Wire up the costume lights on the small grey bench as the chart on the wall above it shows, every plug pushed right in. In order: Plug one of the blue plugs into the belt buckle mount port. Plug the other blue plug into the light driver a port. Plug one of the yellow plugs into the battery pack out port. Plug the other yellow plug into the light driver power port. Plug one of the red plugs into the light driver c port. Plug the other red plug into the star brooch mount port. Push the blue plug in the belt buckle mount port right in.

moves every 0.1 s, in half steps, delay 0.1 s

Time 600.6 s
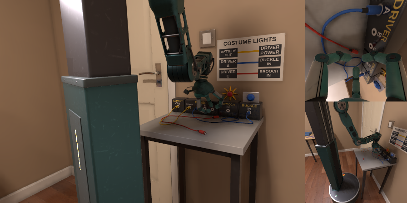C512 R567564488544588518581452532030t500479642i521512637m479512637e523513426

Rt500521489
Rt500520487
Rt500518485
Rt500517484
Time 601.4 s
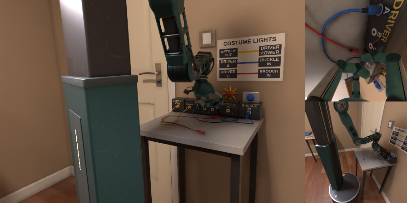C512 R567564488544588518581452532033t500525611i521512637m479512637e523513426

R500502500t500501499
R500518500497498502500
R503536500496494505500
R504550502496494508500
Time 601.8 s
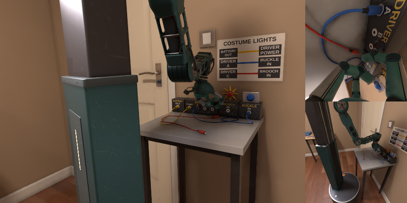C512 R567565488544588518582453533035t500529606i521512637m479512637e524513426

R503554500496494508500
R500542500
R500526500
hold
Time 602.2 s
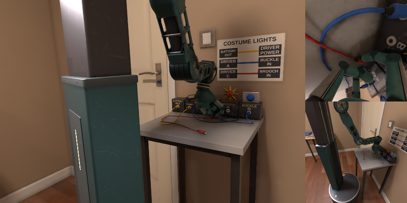C512 R568575488539591517582458538035t500529607i521512637m479512637e526511428

hold
R500500500
hold
Ri493496502m507496502
hold
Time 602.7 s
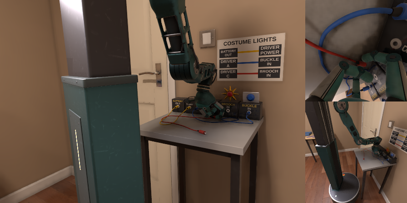C512 R568577488539590517582457538035t500529607i521512637m479512637e526511428

Ri488493494m512493494
Ri487493491m513493491
hold
Rm509495493
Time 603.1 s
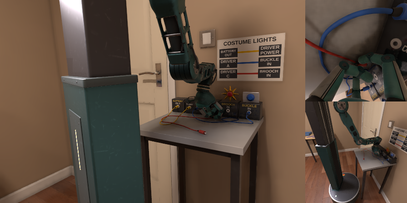C512 R568577488539590517582457538023t500529607i513508636m487508636e526511428

hold
hold
Rt500500497
hold
hold
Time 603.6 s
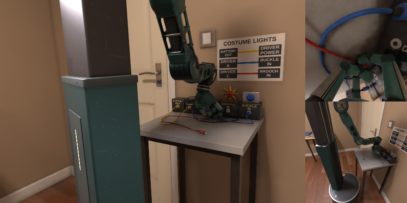C512 R568577488539590517582457538022t500529606i512507635m487507636e526511428

R500480500
R499460498502496499500
R493452498502486493500
R489456496506478488500
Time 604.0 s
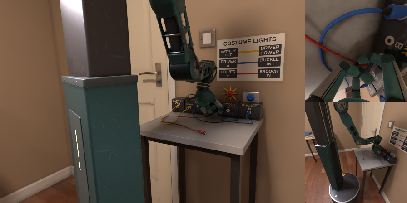C512 R568573488539590518582457538022t500529604i512507635m487507636e525512427

R484468495508470487500
R484480495507466490500
R484490495505464494500
R484496495502464496500
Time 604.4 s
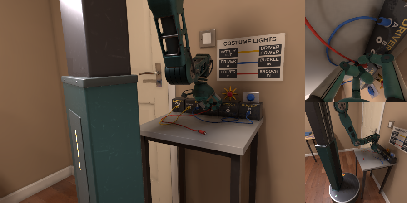C512 R565566487541586531569449551022t500529604i512507635m487507636e521515422

R485504497500464497500
R487510500500466500500
R497522510495476504500
R509530518490488507500
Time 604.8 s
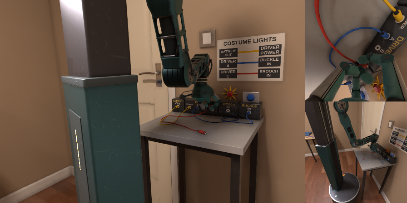C512 R561566487533585541553447566022t500529604i512507635m487507635e519516418

R514524522489496508500
R512512519489498508500
R507504512492500506500
R505500506495500504500
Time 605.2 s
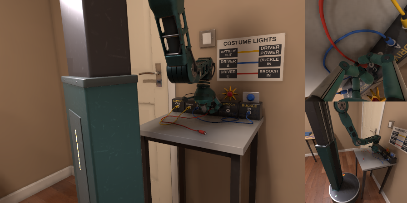C512 R563571491526589537551455573022t500529604i512507635m487507635e524513425

hold
hold
hold
hold
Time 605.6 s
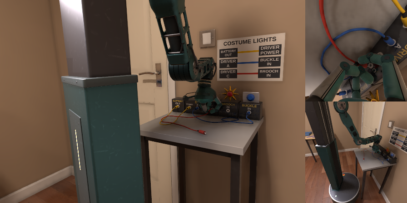C512 R564571491525590535552457574022t500529604i512507635m487507635e525512427

R504502505496498501500
R506504508492496503500
R506502511
R506502508
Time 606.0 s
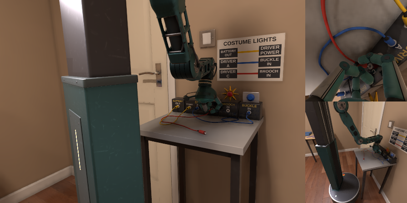C512 R564571492523592533551460576022t500529604i512507635m487507635e526510430

R505500506
R504498505
R504496505
R504494505
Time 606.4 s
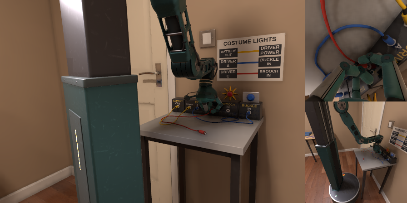C512 R565571494523592532551460576022t500529604i512507635m487507635e528509432

R504494505
R505492506
R507494510
R510496513
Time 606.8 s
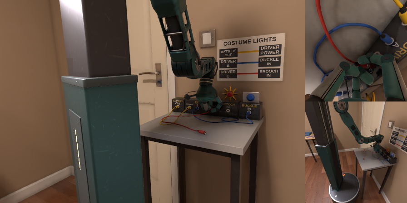C512 R566570494522592532551461576021t500529604i512507635m488507635e528509432

R512496516
R512496519t500500502
R514496522
R515494523t500500502
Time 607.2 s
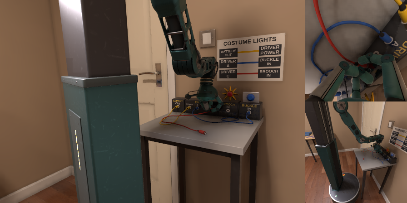C512 R566571495522592531551462577021t500529605i512507634m488507634e529507434

hold
R511498514t500500498
R504500505
R498500497
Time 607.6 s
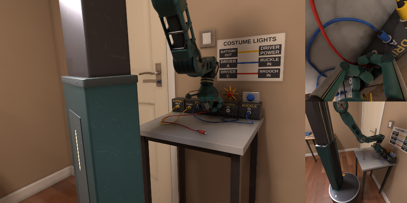C512 R567570497522592532551461577021t500529605i512507634m488507634e530506435

R495500494
R495502494
hold
R496500495t500500502
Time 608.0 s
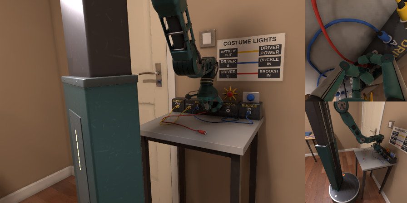C512 R567570496523592533551460576021t500529604i512507635m488507635e529508434

hold
Rt500500502
Ri494497496m506496496
Rt500500499i498499499m502499499
Rt500500499i501500500m499500500
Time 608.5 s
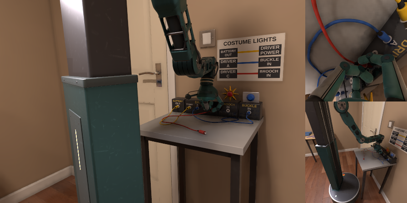C512 R567570496523592533551460576022t500529606i512507635m488507635e529508434

R498498497t500499501
R498496497t500498501i501501499m499501499
R496494495t500497501i502501499m498501499
R495488494502500499500t500485512i505503500m495503500
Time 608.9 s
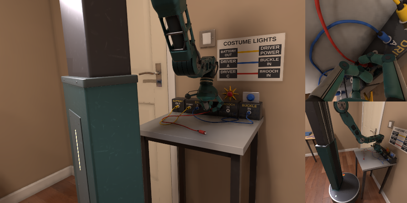C512 R567570495523592532551460576023t500528606i514508635m486508635e529508434

R495476494511500494500t500470521i510506501m490506501
R494464489519500488500t500463523i511506501m489506501
R486454478527506482500t500473515i507504501m493504501
R477452463530516477500t500479510i502501501m498501501
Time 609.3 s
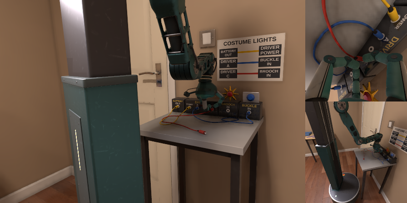C512 R566564494528587540549451572024t500494630i524514636m476514636e526511428

R467466447521540481500t500487504i498499500m502499500
R466484438510562490500t500492502i497498500m503498500
R466496435503574498500i496498500m504498500
R467502437502578499500
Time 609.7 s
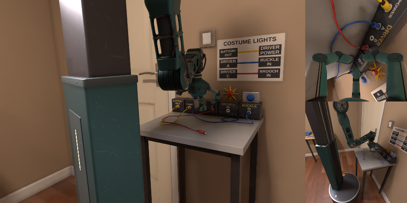C512 R560557482551578537562437547034t500477636i523513636m477513636e515518413

R469504436500578500500
R469504436500576503500t500499500
R470506435501578504500
R472506436500578507500
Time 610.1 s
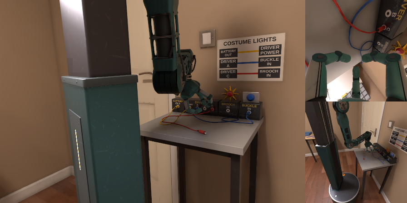C512 R553558468562578505578438507031t500476636i521512636m479512636e510520407

R472510436502576513500
R474512439505574519500
R475512441511572524500
R476512443515570526500
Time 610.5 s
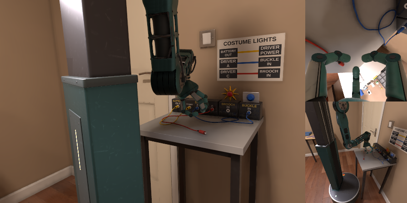C512 R547560455548584476576446463031t500476636i521512636m479512636e509520403

R476512443512568519500
R479514446506564508500
R483512458501550502500
R488508471500534500500
